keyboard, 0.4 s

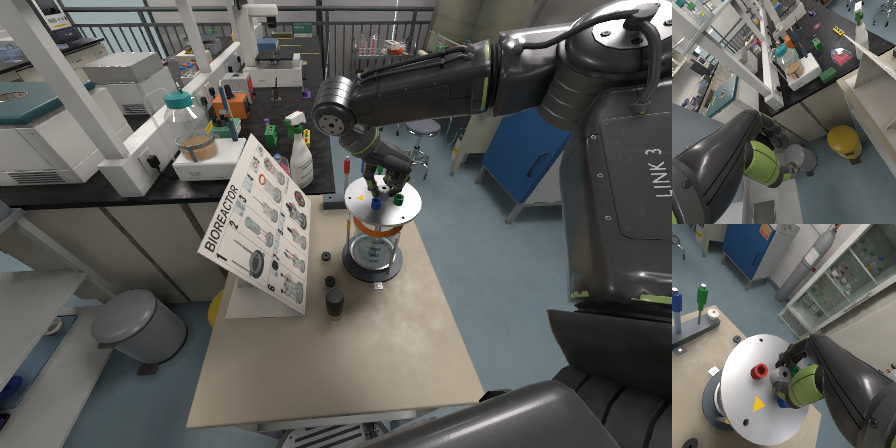R 104 334 422, 4 100 -1, 95 -4 30, 18, tips 15 31 124, 24 64 126, 6 64 126, -10 43 56, -22 42 51. L -475 157 206, -1 100 0, 25 0 -97, 32, tips 15 -23 124, 21 -71 125, 4 -70 125, -12 -71 121, -27 -72 109. Base. Head -15 46. Camera 582, 0 72 69, 100 0 0

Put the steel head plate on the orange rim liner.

R> a2 f6 k1 q1 j1 x15
